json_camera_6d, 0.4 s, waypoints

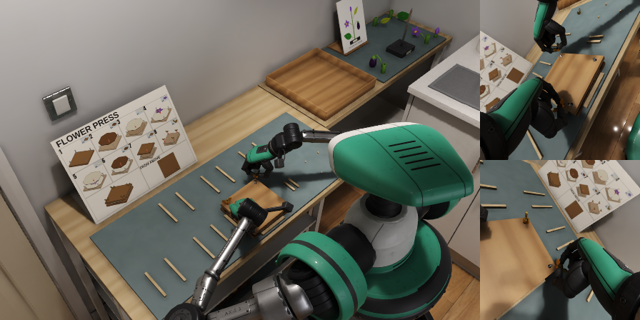R 55 55 1503, 0 70 71, -96 -19 19, 2, tips 18 33 107, 18 57 108, 6 45 63, -10 42 56, -22 42 51. L 28 199 1365, 1 71 71, 20 69 -69, 2, tips 18 -34 107, 18 -57 108, 6 -45 63, -10 -42 56, -22 -42 51. Base. Camera 1173, 0 -70 -71
{"right": {"position": [0.055, 0.055, 1.503], "rotation": [-0.267, 0.683, -0.680, -0.964, -0.192, 0.186], "gripper": 0.002, "thumb": [0.018, 0.033, 0.107], "index": [0.018, 0.057, 0.108], "middle": [0.006, 0.045, 0.063], "ring": [-0.010, 0.042, 0.056], "little": [-0.022, 0.042, 0.051]}, "left": {"position": [0.028, 0.199, 1.365], "rotation": [0.980, -0.145, 0.134, 0.198, 0.693, -0.693], "gripper": 0.002, "thumb": [0.018, -0.034, 0.107], "index": [0.018, -0.057, 0.108], "middle": [0.006, -0.045, 0.063], "ring": [-0.010, -0.042, 0.056], "little": [-0.022, -0.042, 0.051]}, "base": [0.000, 0.000, 0.000]}

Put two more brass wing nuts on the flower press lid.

{"right": {"position": [0.050, 0.069, 1.501], "rotation": [-0.266, 0.683, -0.680, -0.964, -0.191, 0.185], "gripper": 0.000, "thumb": [0.019, 0.043, 0.102], "index": [0.020, 0.046, 0.102], "middle": [0.006, 0.045, 0.064], "ring": [-0.011, 0.042, 0.056], "little": [-0.021, 0.041, 0.052]}, "left": {"position": [0.041, 0.200, 1.373], "rotation": [0.980, -0.146, 0.136, 0.199, 0.693, -0.693], "gripper": 0.000, "thumb": [0.019, -0.042, 0.102], "index": [0.020, -0.047, 0.103], "middle": [0.006, -0.044, 0.064], "ring": [-0.010, -0.042, 0.056], "little": [-0.021, -0.042, 0.051]}, "base": [0.000, 0.000, 0.000]}
